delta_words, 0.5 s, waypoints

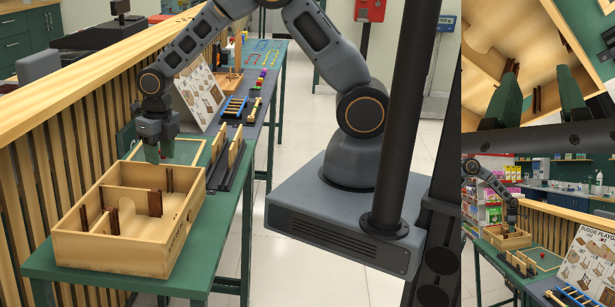R -168 464 1013, 0 100 -1, 61 1 79, 40. Base. Camera 600, 0 41 91, 100 -1 0

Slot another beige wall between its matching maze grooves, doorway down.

R right 97 down 12 away 105 cw 34 open 12 B500500500
